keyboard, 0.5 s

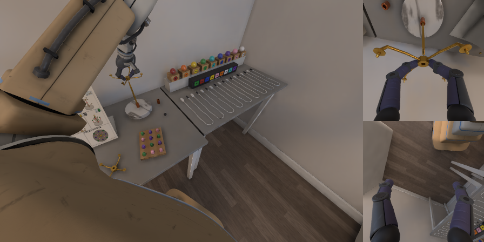R 486 284 -8, 0 100 0, -85 0 53, 126, tips 0 -74 146, 0 74 147. L -287 340 587, -35 88 31, -65 0 -76, 18, tips 0 17 146, 0 -17 146. Base. Head 32 50. Camera 586, 0 77 64, 100 0 0

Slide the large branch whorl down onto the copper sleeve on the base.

L> d1 f12 s3 x15
